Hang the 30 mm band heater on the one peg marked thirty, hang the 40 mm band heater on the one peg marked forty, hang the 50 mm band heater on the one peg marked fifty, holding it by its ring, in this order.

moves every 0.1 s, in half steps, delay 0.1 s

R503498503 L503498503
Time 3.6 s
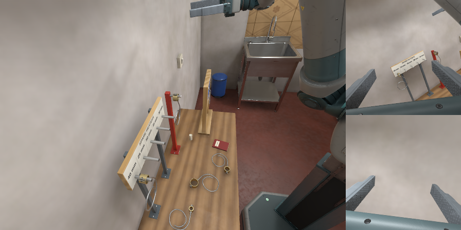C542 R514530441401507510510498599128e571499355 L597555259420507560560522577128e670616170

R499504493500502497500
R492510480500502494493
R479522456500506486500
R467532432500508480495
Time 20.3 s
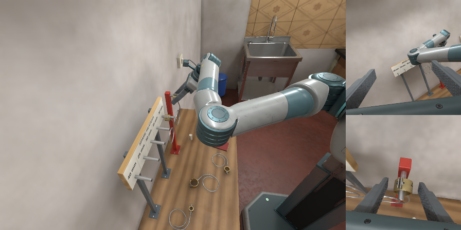C542 R489628427436575516525500597053e522586334 L597555259420507560560522577128e670615170

R504498501500500500461
R504498501
hold
hold
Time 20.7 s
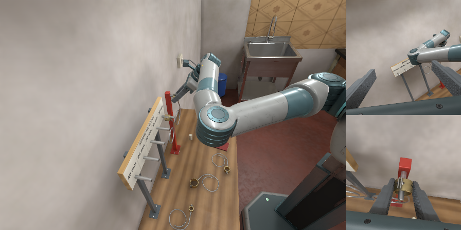C542 R489628427436575516525500597039e522586334 L597555259420507560560522577128e670615170

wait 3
R503498500
hold
hold
R511490494
R523484489
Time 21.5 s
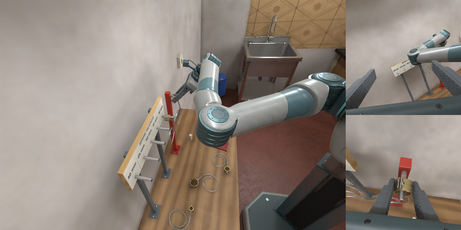C542 R489628427436575516525500597039e523586333 L597555259420507560560522577128e670615170

R541484485
R560490484e506488489
R575492480e506486486
R578488471e510478482
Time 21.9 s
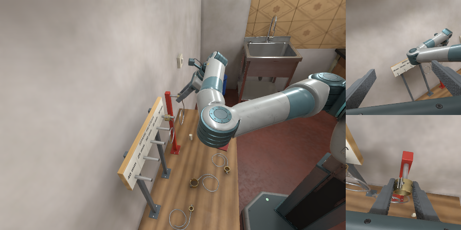C542 R496626424436575517525500597039e523585332 L597555259420507560560522577128e670615170

R561464454499504499500e523474452
R539436434499508499500e542466420
R511414419499510499500e561458390
R494404411500512500500e575464382
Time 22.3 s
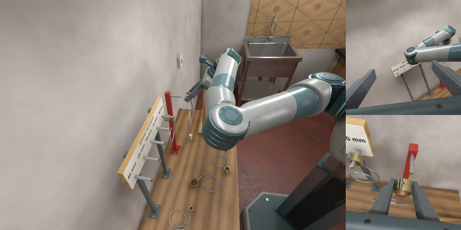C542 R506619416436575518528500596039e527580325 L597555260420507560560522577128e670615170

R483402408500512500500
R478404406500512500500
R477412405500510500500
R476420401500508500500e576520409
